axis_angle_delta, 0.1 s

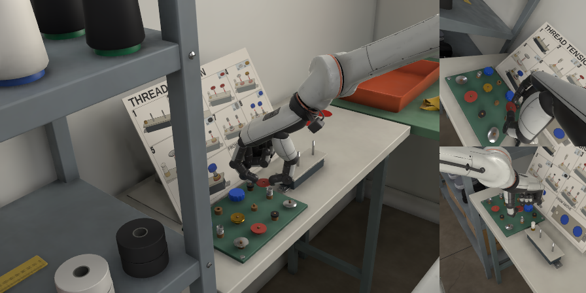R 538 123 56, 1 1 -100, 90 44 1, 10, tips 25 43 155, 25 87 157, 9 62 95, -14 59 85, -31 57 77. Base. Camera -41 831 656, 62 -62 -48, -72 -69 -5

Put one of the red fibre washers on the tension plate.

position: 0.0 -4.5 1.4; rotation: -0.05 0.04 -1.00 8.3; gripper: 0.0; thumb: 0.0 0.4 -0.1; index: 0.1 -0.4 -0.2; middle: 0.0 0.0 0.0; ring: 0.0 0.0 0.0; little: 0.1 0.0 0.0
base: 0.0 0.0 0.0
